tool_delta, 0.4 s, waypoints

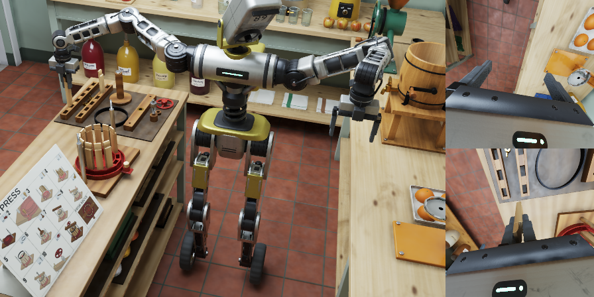R -603 1069 1834, 0 100 1, 98 0 -18, 13. L 440 846 1233, 0 100 0, 98 0 -21, 110. Base. Camera 1273, 3 60 80, 100 -5 0

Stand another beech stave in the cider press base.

R412611443500499484487 L500500500500500500500 B500500500
